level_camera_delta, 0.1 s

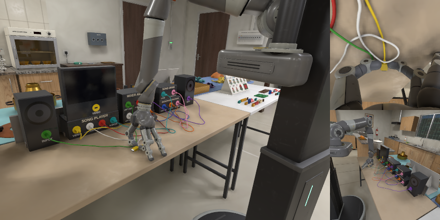R -106 434 730, -13 97 -22, 79 -3 -61, 13, tips 0 -21 156, 30 123 158, 0 16 159, -30 105 172. Base. Camera 437, 1 32 95, 100 -4 0

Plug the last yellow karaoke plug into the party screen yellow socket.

R499500500500500501492t500500500m500500498r500515488
